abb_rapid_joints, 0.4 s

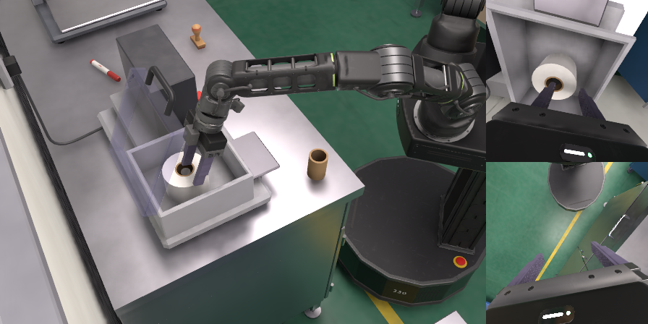R joints -86 14 -82 106 -7 74 6, 434 -197 218, 0 0 -100, 0 100 0, 110. L joints 34 36 21 56 -41 66 31, 628 548 158, 25 23 -94, -70 72 -1, 56. Torso joints 535. Camera 283 1223 1133, 19 -59 -79, -96 -28 -2
T_ROB_R: MoveAbsJ [-85.7,13.8,-81.6,105.5,-6.6,74.0,6.1], vmax, fine, tool0;
T_ROB_R: g_MoveTo 110.0;
T_ROB_L: MoveAbsJ [34.2,36.4,21.3,55.7,-41.3,66.2,31.0], vmax, fine, tool0;
T_ROB_L: g_MoveTo 55.5;
Set_torso [534.6];

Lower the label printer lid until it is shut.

T_ROB_R: MoveAbsJ [-85.6,13.9,-81.5,105.5,-6.5,74.0,6.0], vmax, fine, tool0;
T_ROB_L: MoveAbsJ [34.5,24.5,25.0,70.4,-47.3,64.1,27.8], vmax, fine, tool0;
T_ROB_L: g_MoveTo 46.3;
